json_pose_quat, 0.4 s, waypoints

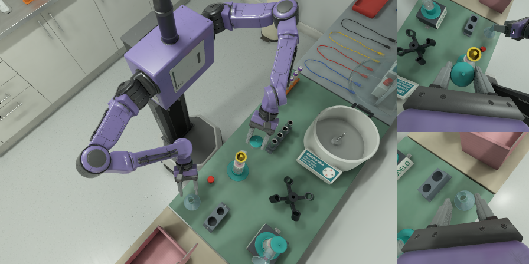R 407 -355 97, 47 -46 -75, -69 -72 0, 54. L 515 -56 248, 13 -54 -83, -97 -24 1, 51. Base. Camera 645 -454 1202, -32 28 -91, 76 65 -7
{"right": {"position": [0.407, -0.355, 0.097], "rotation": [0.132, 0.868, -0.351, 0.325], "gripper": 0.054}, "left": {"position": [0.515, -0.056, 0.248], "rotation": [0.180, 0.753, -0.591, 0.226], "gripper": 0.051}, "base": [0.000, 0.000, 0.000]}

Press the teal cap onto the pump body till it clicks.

{"left": {"position": [0.512, -0.085, 0.248], "rotation": [0.181, 0.750, -0.595, 0.225], "gripper": 0.045}}
